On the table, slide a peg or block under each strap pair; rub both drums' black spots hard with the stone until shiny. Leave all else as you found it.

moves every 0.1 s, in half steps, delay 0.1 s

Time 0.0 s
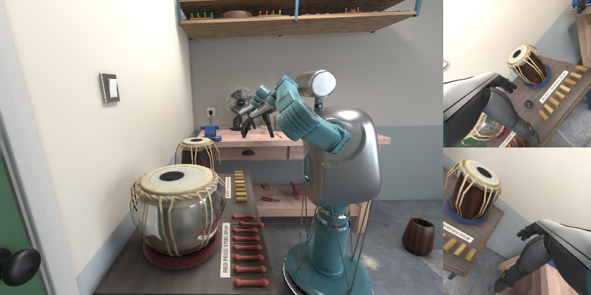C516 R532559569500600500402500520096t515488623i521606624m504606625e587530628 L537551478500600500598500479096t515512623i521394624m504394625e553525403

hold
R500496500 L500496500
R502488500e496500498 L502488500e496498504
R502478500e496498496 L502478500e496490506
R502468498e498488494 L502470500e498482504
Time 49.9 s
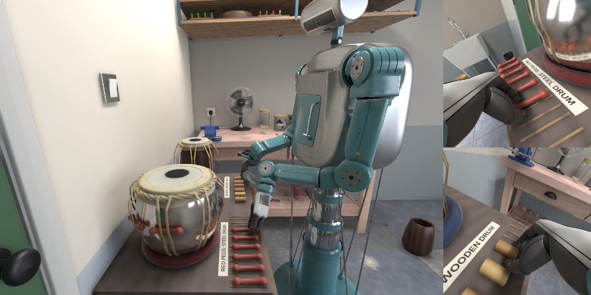C516 R524624531465593489503512599019t515523624i516571625m506543574e603564545 L522625420466594504502497600010t515471625i515435626m507457575e597566402

Li500506500
Rt500504500i500495500 Lt500494500i501506500
Rt500504500i500495500 Lt500495500i501508500
Ri500495500
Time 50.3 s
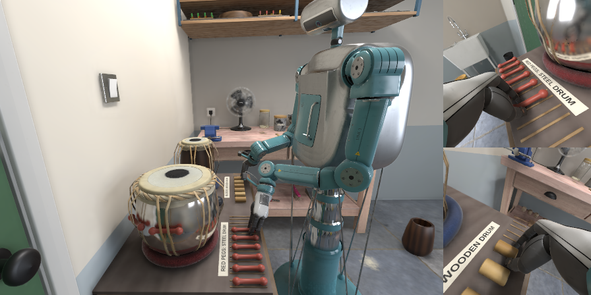C516 R524624531465593489503512599012t516527624i516566626m506543574e603564545 L522625420466594504502497600002t515466625i515440627m507457575e597566402

Rt500501500i500497499 Lt500498499
Rt500507498i501492497m500500498 Lt501492497i502510496m500500499
Rt501513496i502487495m500500497 Lt502485495i503515494m500500497
Rt501515495i502486495m500500497 Lt502482493i503518492
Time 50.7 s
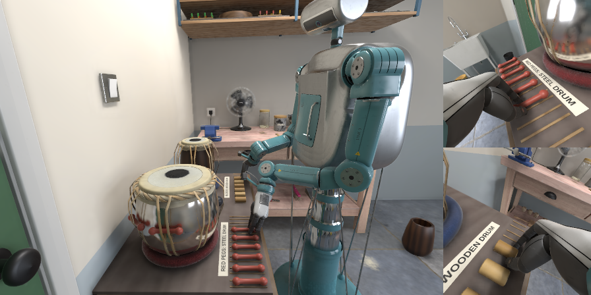C516 R524624531465593489503512599011t516528624i516563625m506543573e603564545 L522625420466594504502497600001t515465625i516443627m506457574e597566402

Rt501515496i502486496m500500497 Lt502482494m500500497
R500484500m500500497 L502488500t502483494m500500497
R498458500m500500497 L504462501502500500500t502484495m500500497
R494440500491506504500m500500497 L504438493509496504500t502487495i503515494m500500497
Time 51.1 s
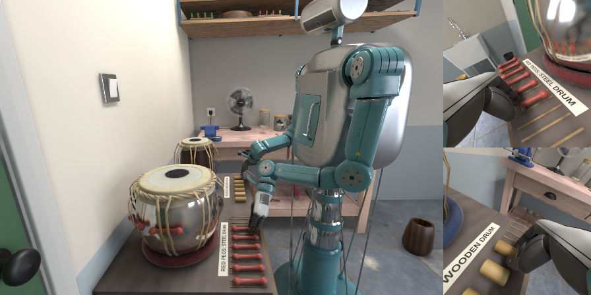C516 R524622531465593489503512599010t515529624i516563625m507544569e603564545 L523624420466594504502496600000t515464624i516443626m507457570e597566402

R487436501479512509500 L507432481521490507500t501491497i502510496m500500497e526498470
R483440502470516513500m500500497 L509436473530486512500t501489497i502511496m500500497e534496463
R479444503467518514500 L507440471532484512500t502487496i502513496m500500497e536496466
R479450503465518514500m500500497 L505444472534484513500t501491498i501508498m500500497e536496472
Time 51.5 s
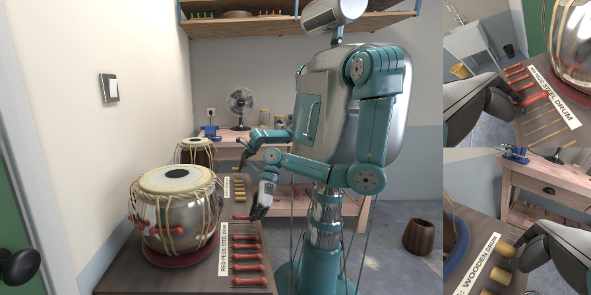C516 R520608531456587477512531594010t515529624i516563625m507544565e605563546 L524608416458589518494477597000t515465624i516443626m507456566e605566395

R479456501465518514500 L503448472534482513500t501492498m500499498e535496478
R479458501467518514500 L501454471534482513500t501491498i501510497e532494479
R479462501467518514500m500501499 L501458473534484513500t502489497i502512496m500499499
R480466499465518516500e507502496 L499460473534484513500t501491497i501509497
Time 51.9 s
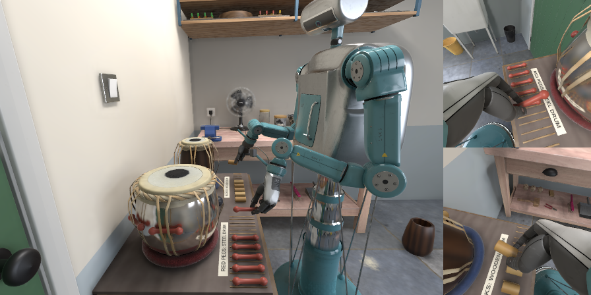C516 R516599531445576465518552584010t515529624i516563625m507544563e606564546 L524599411449580532487456589001t515465625i516443626m507456564e610565391

R482468499465520516500e508502494 L497462472534484513500t502490497i501510497
R481472501467520514500 L492466473533484515500t502488496i501512496
R479474501467518514500 L490470475533482515500t502490497i502510496
R480480499467518514500 L490474475534482513500
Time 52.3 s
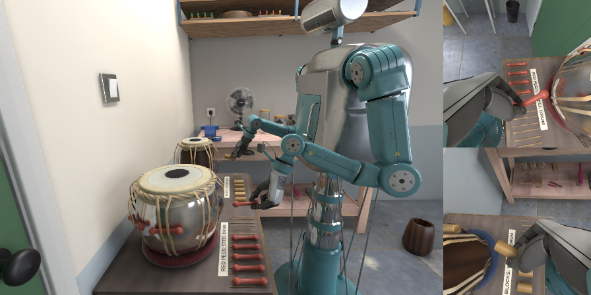C516 R511591530431557456522575563011t515529624i516563625m507545563e608564543 L522590405435563544482432571001t515465625i516443626m507455563e617563389

R480482499467518516500e508500500 L488476474534484513500t502489497i502511496
R480486499467518516500e510496511 L486478476534484513500t502488496i502513496
R479488501465518514500e508498500 L483482477534484513500t502486495i502514495e512496495
R480492499465518514500e510500494 L481486477534484513500t502485495i502516494e511494488
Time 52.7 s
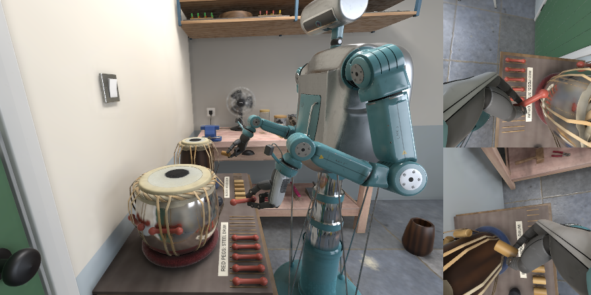C516 R506587530420538454519590540011t515529624i516563625m507545563e610564543 L519584401425544549482415549000t516464624i516443626m507455563e620563389

R480494497467518514500e512498503 L479490476533484515500t502487496i502514495m500500499e509494488
R473498493470518513500e503500497 L479492478534482513500t501488497i502513496e507496489
R460500486472516511500e485506480 L476496479534482513500t501487496i502514495
R453500475481510510500 L467498485530486512500t502485495i503516494
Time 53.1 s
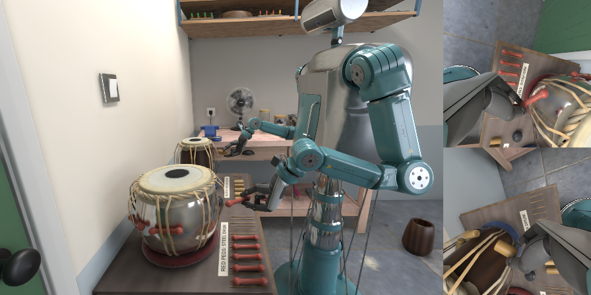C516 R500586529411520458514598516011t515529624i516563625m507545563e609565541 L514582396416525548486404525001t515465625i516443626m507455562e621562387

R454500470 L453500498526488511500t502483494i503517494e473508510
R465500475 L449500514519490507500t502485495i503515495e466506497
R483500487500500500500 L454502525t502487495i502513495e462506494
L467500523t501492498i500509497
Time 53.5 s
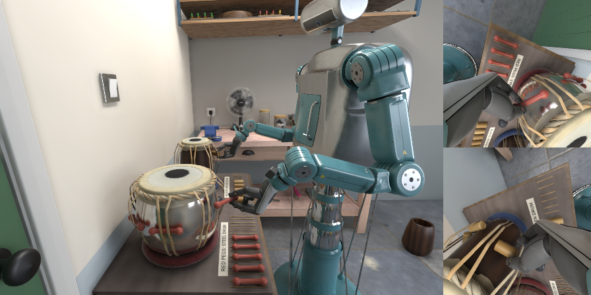C516 R492586524410516459512598513011t515529624i516563625m507545563e603566537 L504581398412514545490401511000t515464624i517443626m507455562e614563388

L484500513i500509497m500500501
hold
hold
hold
hold
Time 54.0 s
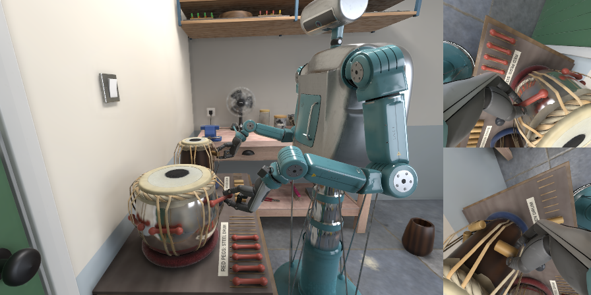C516 R492586524410516459512598513011t515529624i516563625m507545563e603566537 L502581399412514545490401511001t515465625i516443626m507455563e612564388

R498500501502502500500 L498500500500502502500
R495502503503502503500 L492500498
R490500508 L483502487
R486500515 L472500479
R480500520500502500500 L465500468
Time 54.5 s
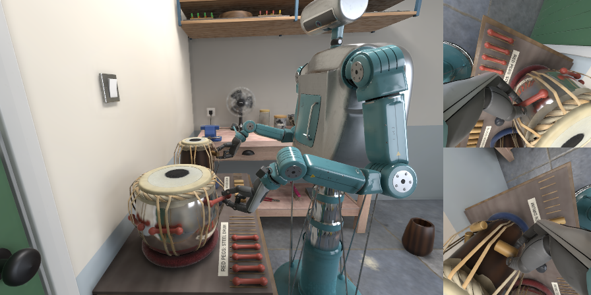C516 R491586525410516460511598514011t515529624i516563625m507545563e602566537 L500582398412513545491401511001t515465625i516443626m507455563e609564387

R478502523 L460500463
R478502521 L462502463
R482506520 L469508469
R490520516 L481520479
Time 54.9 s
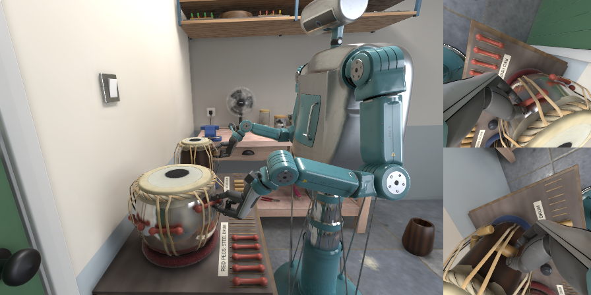C516 R487586530410516460511598514011t515529624i516563625m507545563e598565539 L492582391412513545491401511001t515465625i516443626m507455563e602563383

R498534510 L493534486
R501542504 L500540492
R503540503 L501540496
R503532503 L500532500
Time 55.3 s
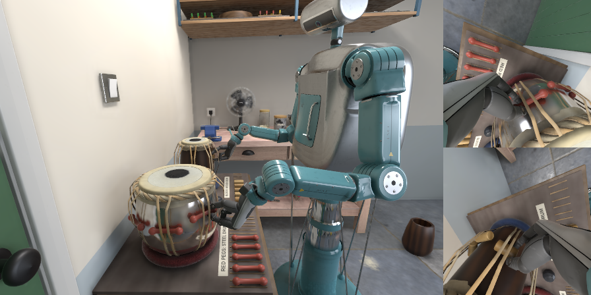C516 R486592532410516460511598514011t515529624i516563625m507545563e598565539 L490588388412513545491401511001t515465625i516443626m507455563e601563383

R503522503 L501522502
R502510500 L502512500
Lt501491497i501508497
hold
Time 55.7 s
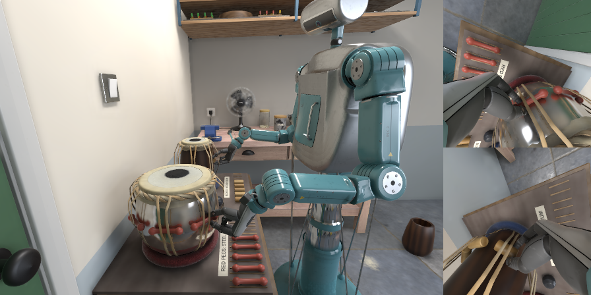C516 R486597532410516460511598514011t515529624i516563625m507545563e599565539 L490593388412513545491401511001t515465625i516443626m507455563e601563384

hold
hold
Re500496516
R498500500e500492531
